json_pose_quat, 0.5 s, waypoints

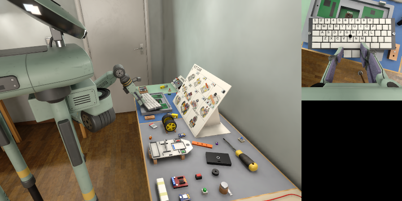R 551 265 63, 47 -5 -88, -12 -99 -1, 47. Base. Camera 125 -665 555, 43 79 -44, 86 -50 -5
{"arm": {"position": [0.551, 0.265, 0.063], "rotation": [0.012, 0.968, -0.061, 0.241], "gripper": 0.047}, "base": [0.000, 0.000, 0.000]}

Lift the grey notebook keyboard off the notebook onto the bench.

{"arm": {"position": [0.531, 0.262, 0.063], "rotation": [0.006, 0.970, -0.034, 0.240], "gripper": 0.038}, "base": [-0.001, 0.000, 0.000]}
